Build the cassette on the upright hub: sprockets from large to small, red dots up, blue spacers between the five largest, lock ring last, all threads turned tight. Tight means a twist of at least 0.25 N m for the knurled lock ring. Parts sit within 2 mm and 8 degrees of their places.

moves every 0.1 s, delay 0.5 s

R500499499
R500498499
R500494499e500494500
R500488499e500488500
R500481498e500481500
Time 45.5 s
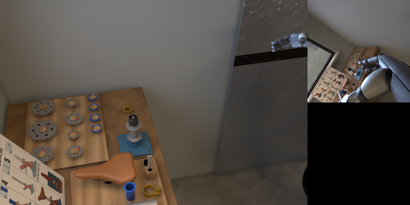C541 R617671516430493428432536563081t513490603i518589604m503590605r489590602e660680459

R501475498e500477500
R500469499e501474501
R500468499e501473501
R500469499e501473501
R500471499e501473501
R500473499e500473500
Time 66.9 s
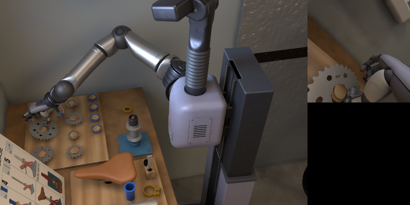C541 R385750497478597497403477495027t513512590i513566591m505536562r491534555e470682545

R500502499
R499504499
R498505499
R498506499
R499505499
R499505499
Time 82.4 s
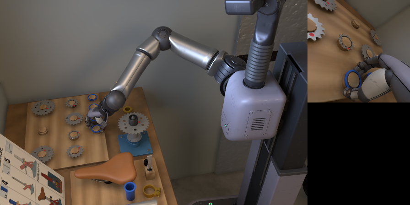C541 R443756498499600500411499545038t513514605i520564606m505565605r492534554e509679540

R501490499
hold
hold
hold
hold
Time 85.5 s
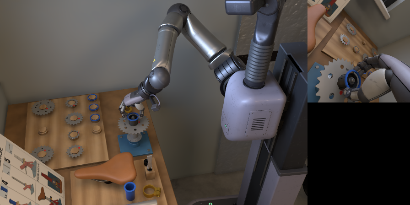C541 R482724482501600506401500512037t513514604i520564605m505564605r492535552e524660548

R501502500
R500502499
hold
R500500498
hold
R501500498
R501500499
hold
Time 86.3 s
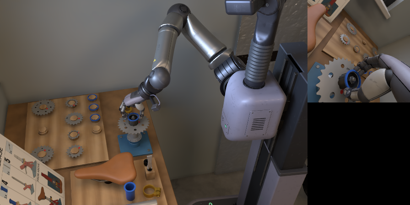C541 R482725482501600505401501512037t513514604i520564605m505564605r492535552e524660548

R501500500
R500500500
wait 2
R500500499
R500501499
R501503499
R501506499
R501509499
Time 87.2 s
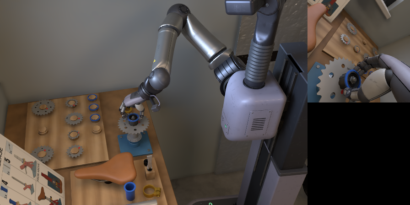C541 R482726482501600505401501512037t513514604i520564605m505564605r492535552e524660548

R500510499e495506499
R500510499t501503500e495506499
R500507499t500501500i500499500m500499500e496505500
R501504499t500499500i500501500m500501500
Rt500498500i500503500m500503500
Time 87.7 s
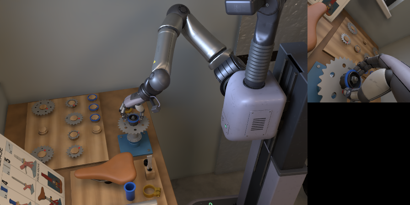C541 R482727482501600505401500512037t513514604i520564605m505564605r492535552e524660548

Rt500497500i500504500m500504500
Rt500497500
Rm500503500
hold
R500498499m500501500
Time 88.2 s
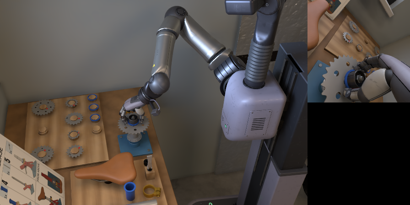C541 R482730482501600505401501512039t513513604i520564605m505564605r492535552e522662548

R500492499
R500484499r500500501
R501478499i500501500r500499503
R501475499
R501472499
R501471499r500500501
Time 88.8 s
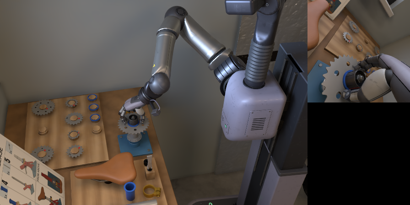C541 R482730482501600505401501512046t513510604i520568605m505569605r492535552e522662548

R501478499r500500501
hold
hold
hold
hold
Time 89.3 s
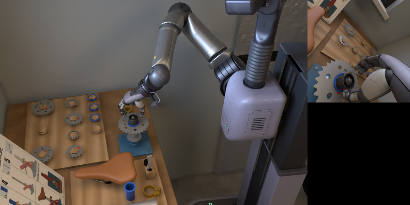C541 R482720482501600505401501512046t513510604i520568605m505569605r492534554e526659549

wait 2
Rt500498500i499504501m499496499
Rt500492501i497510502m499485491
Rt499485500i495515500m499473477
Rt500483499i494514499m500472466
Rt500487498i495511497m501483467
hold
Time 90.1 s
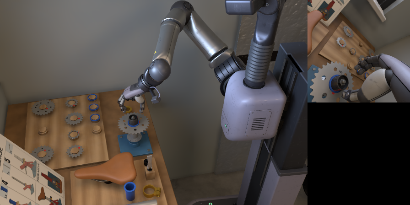C541 R482717482501600505401500512047t513510604i520568605m505569605r492534555e527658549

Rm500499491
Rm500500497
hold
Rm500500499
hold
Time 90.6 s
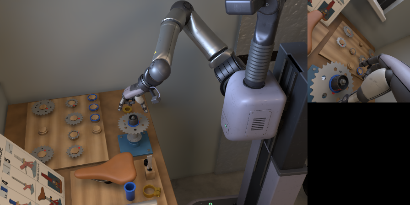C541 R482717482501600505401500512059t513491604i513588604m505537566r492534555e527658549

hold
B506500500
B518501500
B533502501
B546503501
B556503501
B561503501
B561503501
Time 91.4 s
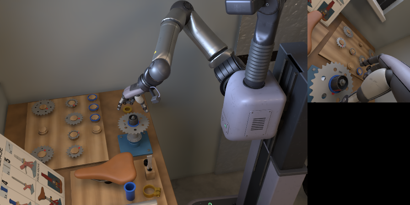C541 R482716482501600505401500512061t513490603i513589604m505537563r492534555e526658549

B556503501
B548503501
B536502501
B522501500
hold
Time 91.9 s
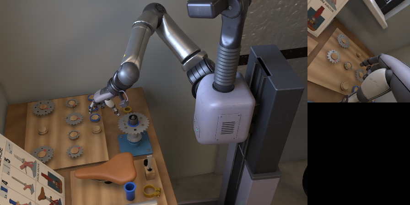C541 R454717477501600505401501512061t513490603i513589604m505537563r492534555e502658544

hold
hold
hold
hold
hold
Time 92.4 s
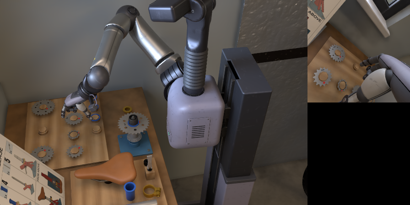C541 R434717473501600505401501512061t513490603i513589603m505537563r492534555e479657540

hold
hold
hold
hold
hold
